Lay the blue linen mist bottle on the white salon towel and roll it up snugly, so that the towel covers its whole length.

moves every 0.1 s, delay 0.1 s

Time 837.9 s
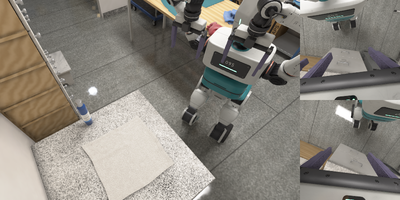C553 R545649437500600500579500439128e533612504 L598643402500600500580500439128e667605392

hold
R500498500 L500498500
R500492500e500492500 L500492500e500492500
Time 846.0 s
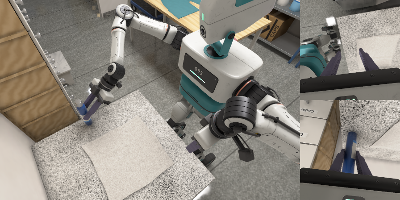C553 R422687367437564456557500418037e469620468 L542652316488598517418500442064e615621291

hold
hold
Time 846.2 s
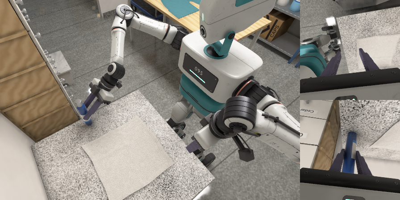C553 R422687367437564456557499418037e469621468 L542652316488598517418500442064e615621291

hold
hold
R500493500
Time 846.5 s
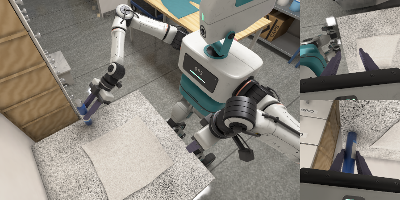C553 R422687367437564456557500418037e469621468 L542652316488598517418500442064e615621291

R500484499
R502472498499501499500
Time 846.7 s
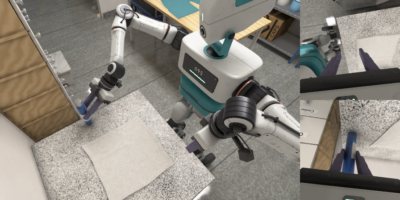C553 R422686367438564456557499418037e469620468 L542652316488598517418500442064e615621291

R507467496497502495500
R518475490492505487500
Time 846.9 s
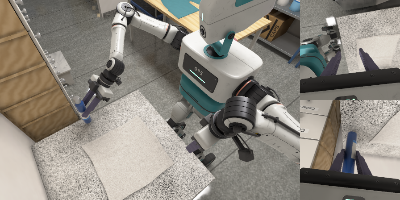C553 R423679367438565456556497417037e470618469 L542652316488598517418500442064e615621291

R528487483487509479500
R536497478484512473500e499500492
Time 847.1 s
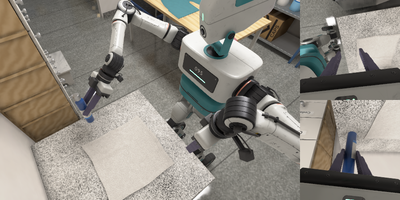C553 R428675364445569454551484415037e471616469 L542652316488598517418500442064e615621291

R540502476484514469500e498502491
R541503476486515468500e497505489
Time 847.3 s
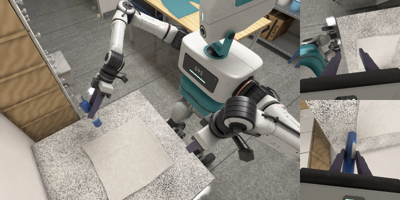C553 R436675359456574450537464414037e471616468 L542652316488598517418500442064e615621291

R540504477488516468500e496507487
R540507477490517467500e496508485
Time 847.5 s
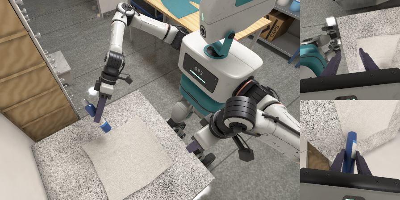C553 R446676354469579447515449415037e470617465 L542652316488598517418500442064e615621291

R542510476492517465500e496510483
R543516476495518465500
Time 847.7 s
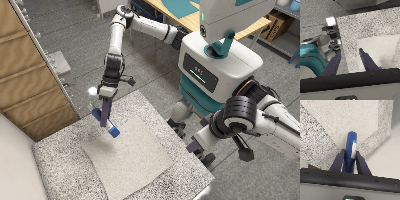C553 R454678349483582445490443418037e469619462 L542652316488598517418500442064e615621291

R543520476497518465500
R543522476500518464500
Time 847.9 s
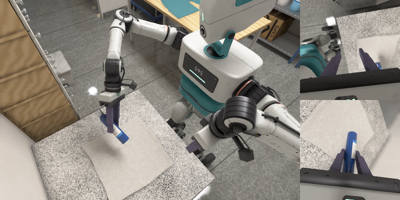C553 R464682343497583444463447423037e469621457 L542652316488598517418500442064e615621291

R542522477503518464500
R540521479505517467500
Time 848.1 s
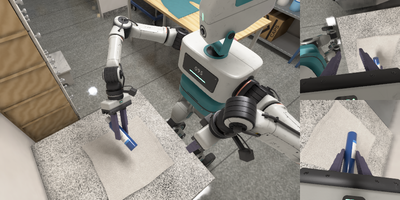C553 R474687338513582445440462430037e468626452 L542652316488598517418500442064e615621291

R535518481505515471500
R527514486505511478500
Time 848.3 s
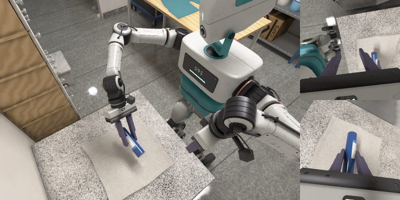C553 R482691333526580446425482437037e467631446 L542652316488598517418500442064e615621291

R518509491504507485500
R509504496502503493500
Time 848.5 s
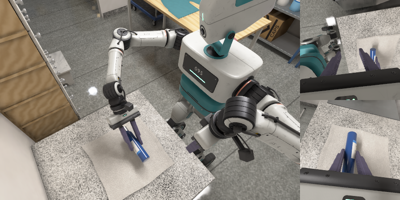C553 R488694331534577447418496442037e467635442 L542652316488598517418500442064e615621291

R503501499500501498500
R500499500
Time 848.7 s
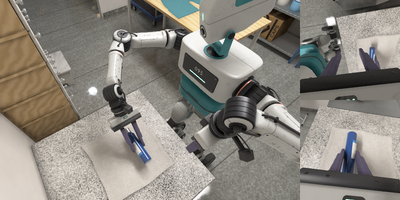C553 R489695330536577447417500444037e468637441 L542652316488598517418500442064e615621291

hold
hold
R500503501
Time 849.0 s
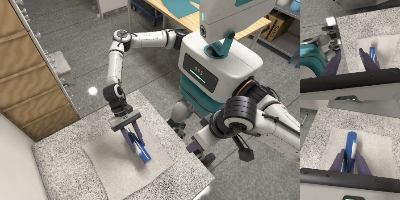C553 R489695330536576447417500444037e467637441 L542652316488598517418500442064e615621291

R500507501
R500512500e500503499
